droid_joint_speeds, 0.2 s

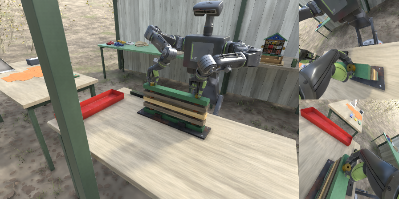R joints 110 12 -117 79 98 -107 154, 508 -142 1013, 0 -1 -100, -8 -100 1, 19, tips 13 30 124, 24 64 125, 6 64 125, -10 43 56, -22 42 51. L joints 94 26 -94 56 129 -104 -110, 507 159 1013, 0 -1 -100, 81 59 -1, 19, tips 15 -30 124, 25 -63 126, 6 -66 126, -10 -43 56, -22 -42 51. Torso joints 427. Base. Camera 1325 434 1399, -72 -53 -45, -59 81 0

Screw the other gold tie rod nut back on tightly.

[0.00, 0.00, 0.00, 0.01, 0.00, 0.00, 0.00, 0.80, -0.015, -0.075, 0.015, 0.005, 0.036, 0.010, 0.000, 0.036, 0.011, 0.000, 0.000, 0.000, 0.000, 0.000, 0.000, 0.00, 0.02, 0.01, 0.04, -0.01, 0.01, -0.02, 0.79, 0.005, 0.054, 0.010, 0.005, -0.041, 0.007, 0.001, -0.041, 0.011, 0.000, 0.000, 0.000, 0.000, 0.000, 0.000, 0.000, 0.000, 0.000, 0.00]
